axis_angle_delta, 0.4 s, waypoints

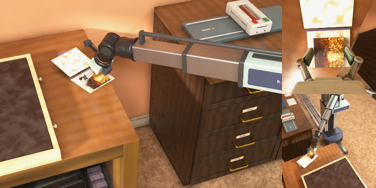R 653 -645 14, 20 -40 -89, -90 -44 -1, 89. Base. Camera 958 668 1087, -27 -71 -65, -94 34 2

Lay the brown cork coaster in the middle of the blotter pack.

position: 0.0 0.0 -0.1; rotation: -0.07 0.81 0.58 0.9; gripper: 9.6
base: 0.0 0.0 0.0
